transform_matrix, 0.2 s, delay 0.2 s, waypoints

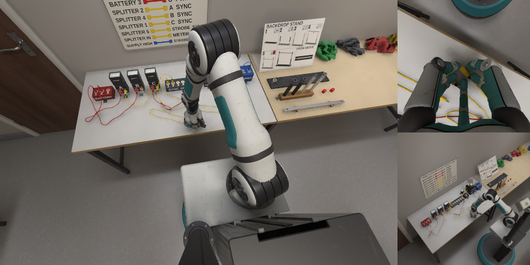R 491 120 782, -3 -6 -100, 45 89 -7, 30, tips 0 -23 146, 22 -7 146, 13 18 146, -13 18 146, -22 -7 147. Base. Camera 5 177 1659, 44 -7 -90, -17 -99 0
matrix: -0.893 0.450 -0.029 0.491 0.451 0.891 -0.059 0.120 0.000 -0.066 -0.998 0.782; gripper: 0.030; thumb: 0.000 -0.023 0.146; index: 0.022 -0.007 0.146; middle: 0.013 0.018 0.146; ring: -0.013 0.018 0.146; little: -0.022 -0.007 0.147
base: 0.000 0.000 0.000

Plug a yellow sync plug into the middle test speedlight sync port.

matrix: -0.893 0.449 -0.039 0.489 0.451 0.890 -0.067 0.117 0.005 -0.077 -0.997 0.775; gripper: 0.027; thumb: 0.000 -0.021 0.146; index: 0.021 -0.007 0.146; middle: 0.012 0.017 0.146; ring: -0.013 0.017 0.146; little: -0.020 -0.006 0.146
